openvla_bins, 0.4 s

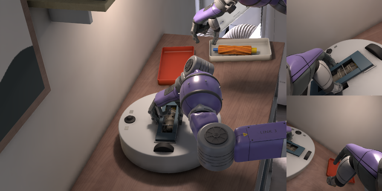R 210 -186 1617, 11 80 59, -93 -13 34, 26, tips 15 18 124, 15 75 125, 6 43 74, -10 40 66. L 82 71 1543, 10 80 59, 98 1 -19, 54, tips 15 -12 125, 23 -81 125, 7 -81 125, -10 -40 59. Base. Camera 1064, -11 -80 -59

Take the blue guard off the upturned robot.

128 128 128 128 128 128 68 128 128 128 128 128 128 128 128 128 128 128 128 127 119 121 128 128 128 106 128 128 128 128 128 128 128 128 128 128 127 127 128 128 128
